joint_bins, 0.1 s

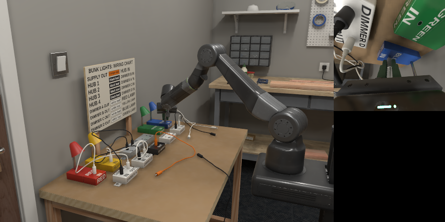R joints 17 61 65 -46 34 77, 727 -349 60, 30 -52 -80, 87 50 0, 12. Torso joints 426. Base. Camera 81 1183 567, 37 -89 -27, -92 -38 -1

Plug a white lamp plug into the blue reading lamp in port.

128 129 128 127 127 129 1 128 128 128 128
